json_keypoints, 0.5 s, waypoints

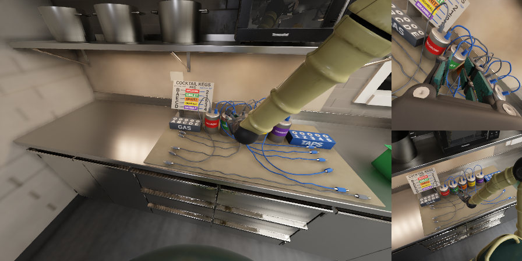R 740 -103 241, 93 7 -35, 20 -91 37, 29. Base. Camera 137 11 603, 80 10 -60, 13 -99 0
{"arm": {"points": [628.4, -110.6, 282.8, 735.5, -80.2, 231.7, 745.5, -124.9, 249.8]}, "base": [0.0, 0.0, 0.000]}

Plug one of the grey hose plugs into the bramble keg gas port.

{"arm": {"points": [584.5, -264.5, 300.5, 656.6, -262.3, 200.6, 679.9, -302.4, 232.3]}, "base": [-0.1, 0.0, 0.000]}
